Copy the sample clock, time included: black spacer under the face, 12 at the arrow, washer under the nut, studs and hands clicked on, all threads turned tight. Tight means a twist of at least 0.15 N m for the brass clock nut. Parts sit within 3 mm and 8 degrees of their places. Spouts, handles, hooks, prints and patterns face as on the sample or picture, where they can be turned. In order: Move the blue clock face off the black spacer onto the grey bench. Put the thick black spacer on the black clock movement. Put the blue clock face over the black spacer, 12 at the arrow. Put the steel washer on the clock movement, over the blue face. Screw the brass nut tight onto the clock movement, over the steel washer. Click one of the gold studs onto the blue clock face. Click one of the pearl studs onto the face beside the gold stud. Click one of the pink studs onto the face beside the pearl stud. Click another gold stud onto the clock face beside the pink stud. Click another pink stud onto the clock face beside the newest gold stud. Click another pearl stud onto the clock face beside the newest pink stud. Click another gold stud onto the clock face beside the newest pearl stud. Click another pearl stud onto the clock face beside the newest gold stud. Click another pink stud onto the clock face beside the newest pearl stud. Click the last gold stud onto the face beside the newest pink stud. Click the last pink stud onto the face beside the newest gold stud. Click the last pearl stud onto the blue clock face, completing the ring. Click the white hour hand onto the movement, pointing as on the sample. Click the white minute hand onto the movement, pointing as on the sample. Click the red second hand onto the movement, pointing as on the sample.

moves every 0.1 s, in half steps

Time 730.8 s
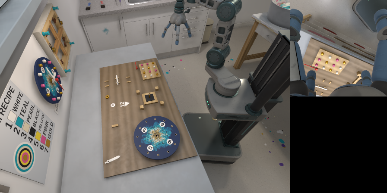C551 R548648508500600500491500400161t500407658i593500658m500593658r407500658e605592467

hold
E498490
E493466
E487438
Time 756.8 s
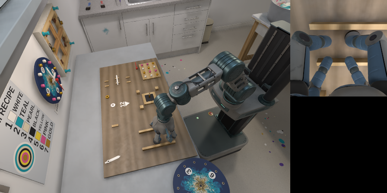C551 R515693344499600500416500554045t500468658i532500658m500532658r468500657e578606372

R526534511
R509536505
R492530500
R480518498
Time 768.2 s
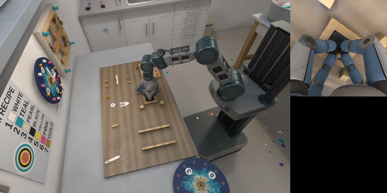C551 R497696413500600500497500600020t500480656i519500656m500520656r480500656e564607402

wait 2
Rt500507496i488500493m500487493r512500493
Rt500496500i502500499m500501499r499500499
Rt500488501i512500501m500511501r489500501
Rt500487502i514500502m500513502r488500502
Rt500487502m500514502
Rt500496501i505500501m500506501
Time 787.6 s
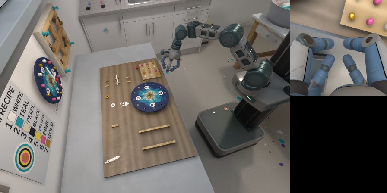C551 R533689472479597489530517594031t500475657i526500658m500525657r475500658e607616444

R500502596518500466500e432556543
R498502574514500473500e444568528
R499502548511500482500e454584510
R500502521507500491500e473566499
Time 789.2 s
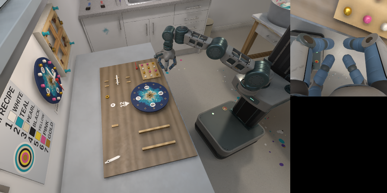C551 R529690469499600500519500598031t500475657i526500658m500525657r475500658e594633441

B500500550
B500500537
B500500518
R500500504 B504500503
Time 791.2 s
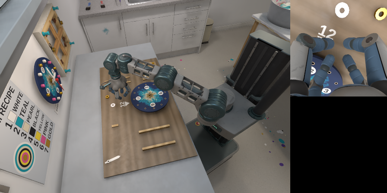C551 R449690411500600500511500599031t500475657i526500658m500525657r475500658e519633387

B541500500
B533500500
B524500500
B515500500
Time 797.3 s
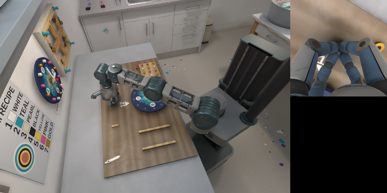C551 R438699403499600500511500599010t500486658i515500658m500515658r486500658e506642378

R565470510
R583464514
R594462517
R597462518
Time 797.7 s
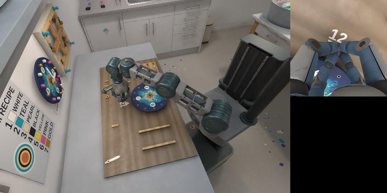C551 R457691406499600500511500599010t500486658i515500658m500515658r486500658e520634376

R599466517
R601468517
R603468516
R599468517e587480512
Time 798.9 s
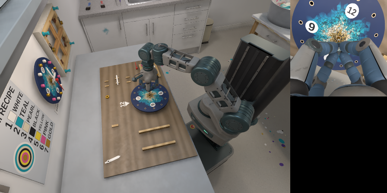C551 R497678413499600500511500599010t500486658i515500658m500515658r486500658e558612373

hold
R499518498
R499538498e494492495
R500548500e493492496
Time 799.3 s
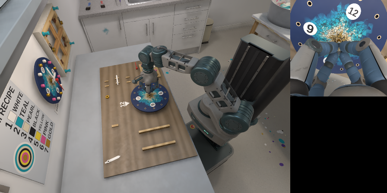C551 R497683413499600500511500599010t500486658i515500658m500515658r486500658e557612373

R500546500e491494498
R500538500e493496498
R500526500e493494498
R500520500
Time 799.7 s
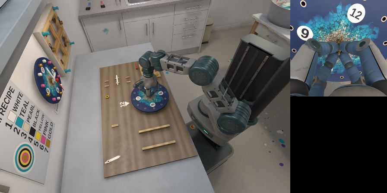C551 R497691413500600500511500599010t500486658i515500658m500515658r486500658e555611372

R500518500
R500512500
hold
hold
Rr510500495
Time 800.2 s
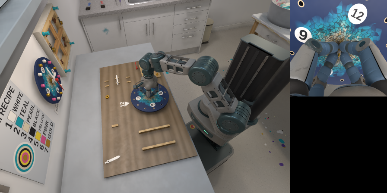C551 R497693413499600500511500599010t500486658i515500658m500515658r486500658e555611373

Rt500503497i494500496m500493496r505500496
Rt500494499i503500498m500503498r496500498
Rt500489499i510500499m500509499r489500499
Rt500488501i511500501m500511500r488500501
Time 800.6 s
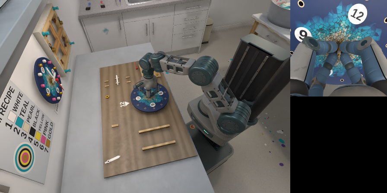C551 R497693413499600500511500599013t500484657i516500656m500516657r485500656e555611373

Rt500493501i508500501r491500501
Rm500504501
Rm500501500r499500500
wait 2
R500496500
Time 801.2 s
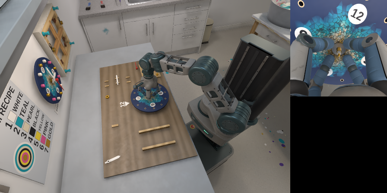C551 R497693413499600500511500599032t500475658i525500657m500525657r474500657e555611373

R500476500e496486495
R498456501500496500500e493474490
R482450501500474500500e478474490
R465458502499450498500e463484494
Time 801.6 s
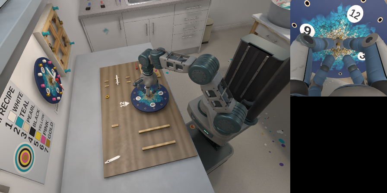C551 R496685413499600500503500600032t500475658i525500657m500525657r474500657e553607371

R447478505501426498500
R436496508500408500500
R431506507500400500500
R431508507500400500500
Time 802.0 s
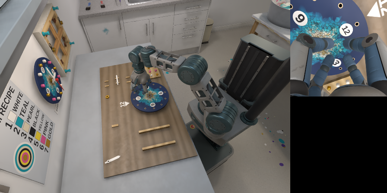C551 R485683414500600500453500588032t500475658i525500657m500525657r474500657e542610373

R431508505500400500500
R431508505500400500500e442534517
R431508507501400502500e442536521
R431508507501400502500
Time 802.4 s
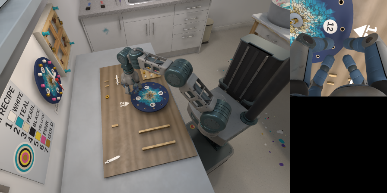C551 R469684416500600500403500526032t500475658i525500657m500525657r474500657e529617377

R431508507501400502500
R431508505500400500500
R431508505500398500500e440532522
R431508507501398502500e442542523
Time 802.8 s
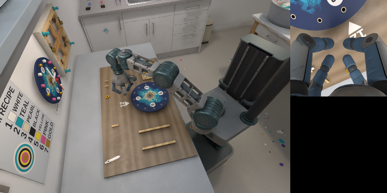C551 R454686417501600500411500454032t500475658i525500657m500525657r474500657e516623381

R431508507501400502500e442548529
R431508505501400502500e445542541
R431510505500400500500
R433510507500400500500
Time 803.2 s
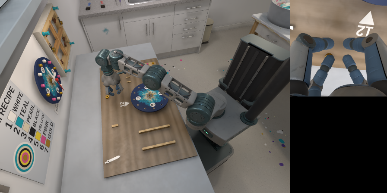C551 R440688418501600500465501406032t500475658i525500657m500525657r474500657e504632389

R433510507499402502500
R435508506499406502500
R448506507499424502500
R462504505498444501500
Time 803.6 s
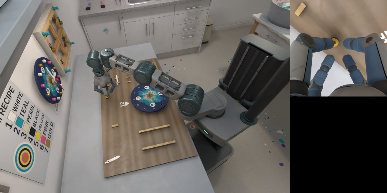C551 R428689419501600501524500403032t500475658i525500657m500525657r474500657e493634399

R482500501498470501500
R494500500499490502500
hold
hold
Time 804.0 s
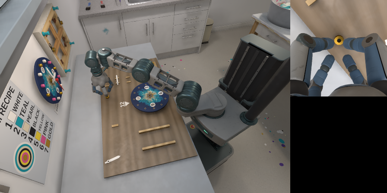C551 R424690420500600500542500409032t500475658i525500657m500525657r474500657e492633402

hold
R501516502500494500500
R502534499500486500500
R502542499500486500500
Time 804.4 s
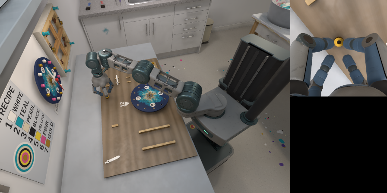C551 R424692420500600500545500410032t500475658i525500657m500525657r474500657e491637402

R502538499500488500500
R500530500
R500526500
hold
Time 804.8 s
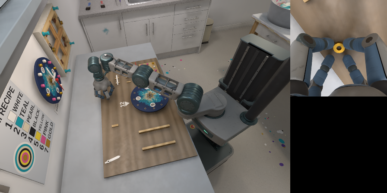C551 R424700420500600500551500414032t500475658i525500657m500525657r474500657e491643402

hold
R500500500
hold
hold
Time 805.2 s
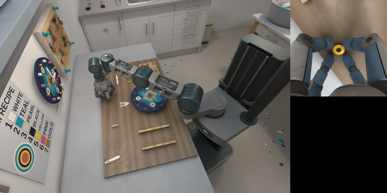C551 R424701420500600500551500414032t500475658i525500657m500525657r474500657e491644402

Rt500505500i495500500m500495500r505500500
hold
Rt500506500i495500500r505500500
Rt500506500i495500500m500495500r505500500
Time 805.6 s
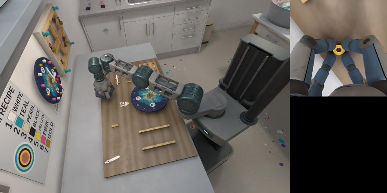C551 R424701420500600500551500414022t500480658i521500657m500521657r479500657e491644402

Rt500506500i495500500m500495500r505500500
Rt500506500i495500500m500495500r505500500
Rt500500499i500500499m500500499r505500500
Rt500506497i493500497m500493497r506500497
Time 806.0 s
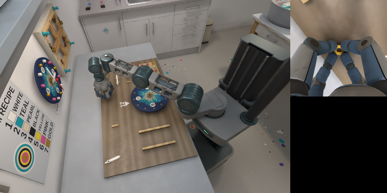C551 R424700420500600500551500414017t500483658i519500658m500519658r483500658e491644402

Rt500507496i491500496m500491496r507500496
hold
Ri494500497r505500497
Rt500503498i494500497m500495497r505500497
Rt500504498i493500497m500494497r506500497
Rt500505498i492500496m500492496r507500496
Rt500506497i491500495m500491495r508500495
Rt500507497i490500495m500490495r509500495
Ri489500494m500489494r510500494
Rt500508496i487500493m500488493r512500494
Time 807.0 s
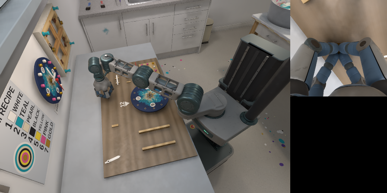C551 R425700420500600500551500414006t500488656i513500656m500513655r488500655e491644402

R499506498t500509495i486500492m500487492r513500493
R499510498t500510495i485500491m500485492r514500492
hold
Rt500511494i483500490m500483490r516500490
Rt500512493i482500489m500482489r517500489
Ri481500488m500481488r518500489
R500506500t500513492i480500487m500480487r519500488
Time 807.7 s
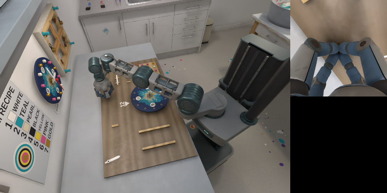C551 R425700420500600500551500414006t500488656i513500656m500513655r488500655e491644402

R500500500t500514492i479500487m500479487r520500487
R502492499t500515491i478500486m500478486r521500486
R508486498500498500500i477500485m500477485r522500486
R526480497500492500500t500516490i476500484m500476484r523500484
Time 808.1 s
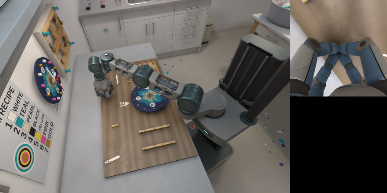C551 R426698420500600500552500415006t500488656i513500656m500513655r488500655e491642402

R553480495500484500500
R581476493500478500500
R602472492500474500500
R610468491499472498500
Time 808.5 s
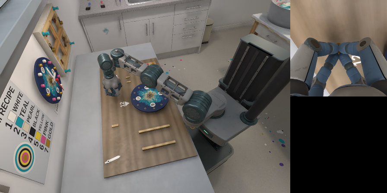C551 R443693418499600500565501424006t500488656i513500656m500513655r488500655e502638397

R612468491499470498500
R612468491499470498500
R614468490499470498500e593464469
R614468490499470496500e600464463
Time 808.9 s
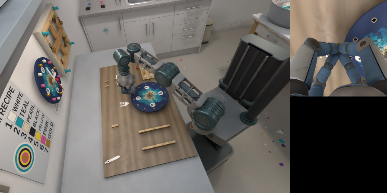C551 R466687416499600500580501440006t500488656i513500656m500513655r488500655e521632391

R614468490499470496500e597464470
R610468493499470498500e596462479
R609472494499470498500e595466483
R595474491499474498500e583470486
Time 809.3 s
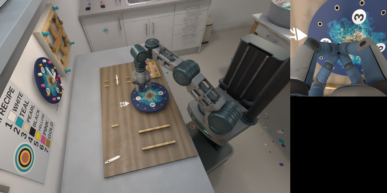C551 R489680414499600500591501458006t500488656i513500656m500513655r488500655e542625386

R573480492499480496500
R544488496499488496500
R518496499
hold
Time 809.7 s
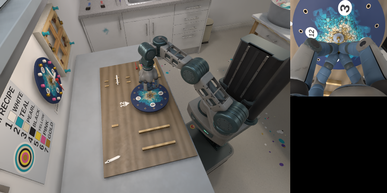C551 R497678413500600500594500465006t500488656i513500656m500513655r488500655e551622385

hold
hold
hold
R499522498
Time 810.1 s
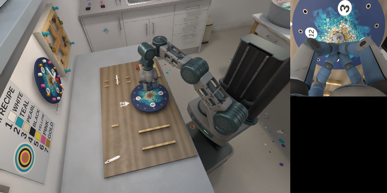C551 R497678414500600500594500465006t500488656i513500656m500513655r488500655e550621385

R498540499
R498532501
hold
hold
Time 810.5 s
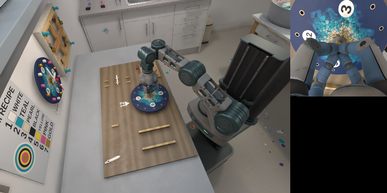C551 R497684413500600500594500465006t500488656i513500656m500513655r488500655e549627387

hold
hold
R500488500
R502478499
R502474499
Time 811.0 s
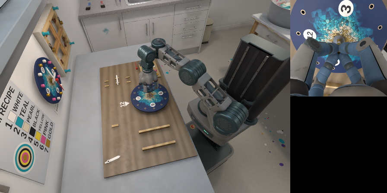C551 R497681413500600500594500465006t500488656i513500656m500513655r488500655e549625386

R502478499
R501486498
hold
hold
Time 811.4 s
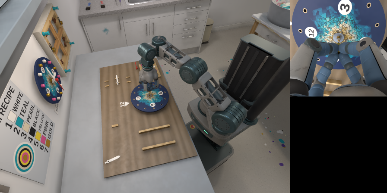C551 R497678413500600500594500465006t500488656i513500656m500513655r488500655e549622385

hold
R498500501
R496500499 B499500500
R493500498 B497500500
R493500496 B495500500
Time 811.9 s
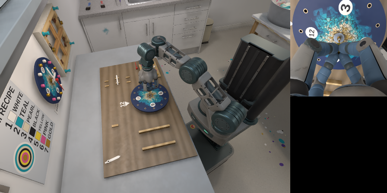C551 R497678413501600500594499465006t500488656i513500656m500513655r488500655e549622386

R490498495 B494500500
R488498493 B493500500
R485500490 B491500500
R482500489 B489500500
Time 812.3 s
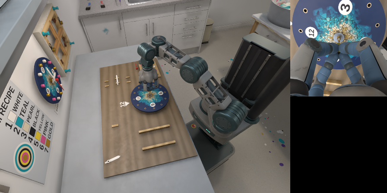C551 R497678413501600500594499465006t500488656i513500656m500513655r488500655e550622386

R480500489 B488500500
R478500488 B488500500
R475500486 B487500500
R473500487 B486500501
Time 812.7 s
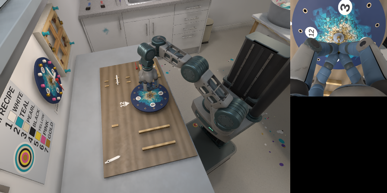C551 R497678413501600500594499465006t500488656i513500656m500513655r488500655e551622388

R473500485 B485500501
R473500485 B484500500
R472498483 B484500500
R472498483 B484500500
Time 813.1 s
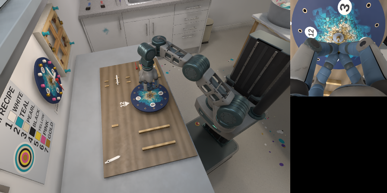C551 R497678413501600500594499465006t500488656i513500656m500513655r488500655e553621390

R470500484 B483500500
R470500484 B483500500
R471500485 B484500500
R470500484 B484500501
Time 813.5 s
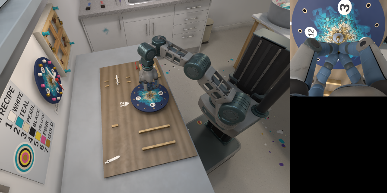C551 R497678413501600500594499465006t500488656i513500656m500513655r488500655e555621392

R472500483 B484500501
R475498484 B485500500
R475500486 B486500500
R475500486 B487500500
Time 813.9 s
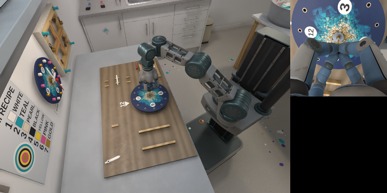C551 R497678413501600500594499465006t500488656i513500656m500513655r488500655e556621394

R478500488 B488500500
R480500487 B488500500
R481500491 B489500500
R485498492 B491500500
